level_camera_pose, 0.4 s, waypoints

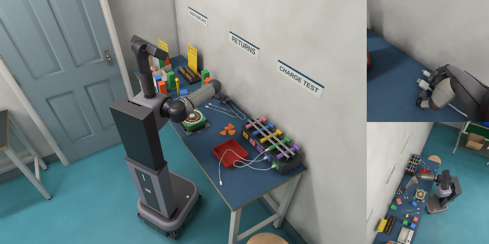R 207 1253 1524, -16 93 32, 90 1 43, 16, tips 14 19 90, 14 60 92, 5 37 62, -8 34 56. Base. Camera 1260, -6 69 73, 100 9 0
R552813631484593532590501543016t500500500i500500500m500500500r500500500 B500500500

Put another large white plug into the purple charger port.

R551816631484593532590501543016
